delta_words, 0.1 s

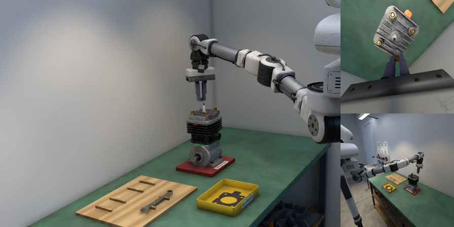R 105 398 1806, 0 100 1, -97 0 -22, 12. Base. Camera 680, -1 25 97, 100 6 0

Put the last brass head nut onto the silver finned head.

R right 1 down 9 tipaway 0 close 12 B500500500
